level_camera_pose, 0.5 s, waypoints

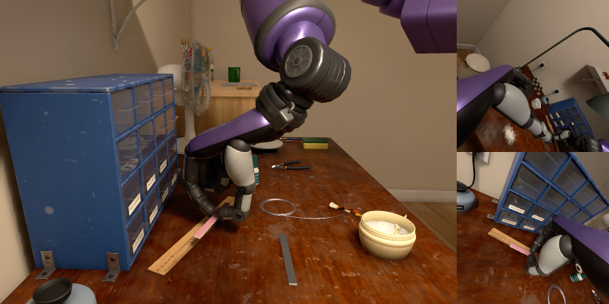R -26 306 557, -6 100 3, -86 -7 50, 0, tips 29 64 196, 31 95 199, 11 77 120, -17 72 106, -38 70 96. L 298 77 46, -62 10 78, 73 -29 62, 168, tips 26 18 216, 37 -182 218, 7 -183 219, -22 -184 213, -49 -181 180. Camera 338, 0 29 96, 100 0 0
R494577389494600503414493550000t500500500i500500500m500500500r500500500l500500500 L574519261438510578573471562168t500500500i500500500m500500500r500500500l500500500

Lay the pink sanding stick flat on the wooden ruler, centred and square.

R488583393492600504416492553000t501503499i501497498r499500500l501500500
